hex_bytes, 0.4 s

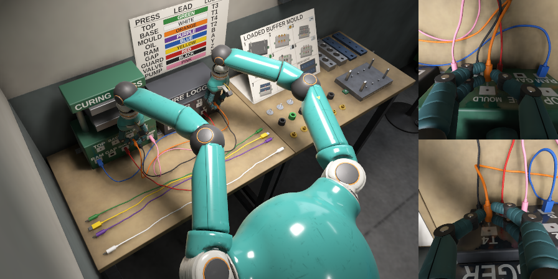R 71 923 919, -2 100 1, -83 -1 -55, 7, tips 0 -12 144, 12 12 146, -12 12 146. L -223 921 719, -3 100 2, -83 -1 -55, 6, tips 0 12 145, 12 -12 146, -12 -12 146. Base. Camera 1025, 4 78 62, 100 -5 0

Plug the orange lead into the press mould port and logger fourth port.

79C7FA7F880080080FFFF80083A7DC8007CE7E88007D17E7799801802819809801FFF8007CA7DE8008217F38008207F3800800800
